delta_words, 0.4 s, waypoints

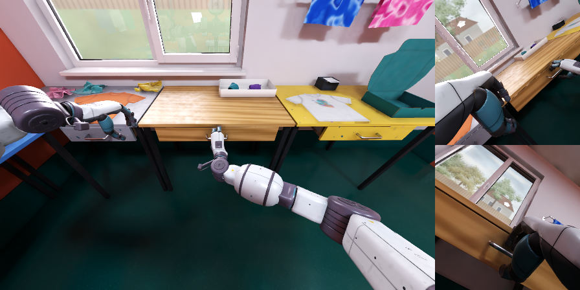R -7 538 657, 0 53 85, 0 -85 53, 47, tips 20 24 153, 29 93 154, 6 91 155. L -363 341 472, 7 95 30, -25 31 -92, 46, tips 21 -24 153, 30 -92 155, 6 -91 154. Base. Head 0 42. Camera 1221, 0 67 74, 100 0 0

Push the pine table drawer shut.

R right 1 up 1 near 1 tipaway 0 open 8t501497501i499510501m500504500 L right 0 open 3t500502500i500498500m500497500 B500500500
